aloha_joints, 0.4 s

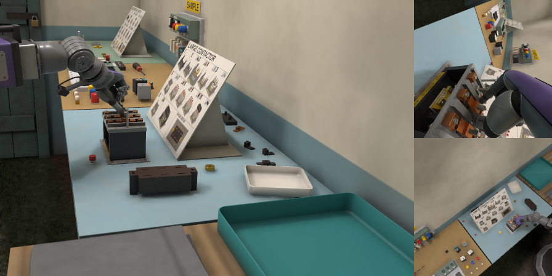R joints -42 92 20 26 -48 -85, 496 470 118, 57 15 -81, -26 97 0, 4, tips 15 30 122, 16 66 123, 7 33 77, -8 29 69, -18 31 61. Torso joints 618. Base. Camera 803 -714 479, -6 94 -34, 100 8 5
[-0.732, 1.612, 0.020, 0.447, -0.841, -1.482, 0.05, 0.015, 0.030, 0.122, 0.016, 0.066, 0.123, 0.007, 0.033, 0.077, -0.008, 0.029, 0.069, -0.018, 0.031, 0.061, 0.618, 0.000, 0.000, 0.000]

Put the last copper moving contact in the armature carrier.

[-0.735, 1.610, 0.020, 0.445, -0.838, -1.480, 0.07, 0.015, 0.029, 0.122, 0.016, 0.066, 0.123, 0.006, 0.036, 0.086, -0.008, 0.031, 0.076, -0.018, 0.033, 0.067, 0.618, 0.000, 0.000, 0.000]
